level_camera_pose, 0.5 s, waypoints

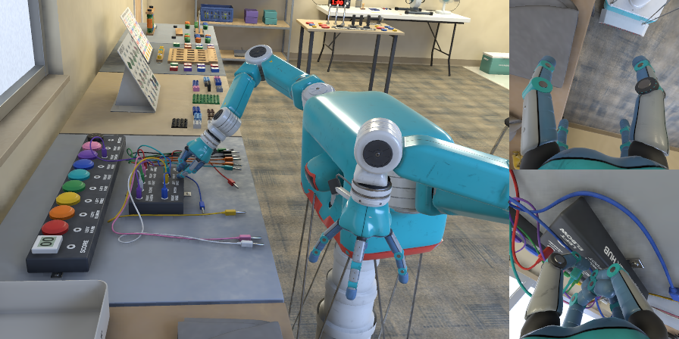R -189 675 1441, -64 75 -19, 29 1 -96, 18, tips 0 -16 114, -12 0 96, 0 15 123, 18 0 76. L 199 481 705, 0 100 0, 31 0 95, 126, tips 0 73 123, 73 0 123, 0 -73 123, -73 0 123. Base. Camera 1506, 3 41 91, 100 -6 0
R453669610436575481529501404018t500500500i500500500m500500500r500500500 L550620426500600500531500595126t500500500i500500500m500500500r500500500 B500500500

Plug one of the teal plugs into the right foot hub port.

R452662610436575481529501404019t500499502i494500488m500500501r500500504
